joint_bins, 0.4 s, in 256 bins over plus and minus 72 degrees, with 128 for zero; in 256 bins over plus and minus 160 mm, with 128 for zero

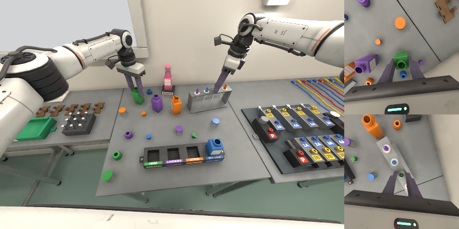R joints 102 22 -110 49 -66 79 -44, 634 -200 124, 5 13 -99, 93 -38 0, 32. L joints 90 15 -95 36 94 -87 -4, 642 214 71, 0 0 -100, 41 91 0, 43. Torso joints 371. Base. Camera 147 3 486, 64 3 -77, 4 -100 0

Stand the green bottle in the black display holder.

128 128 128 128 128 128 128 63 132 133 130 139 128 124 128 76 128 128 128 128
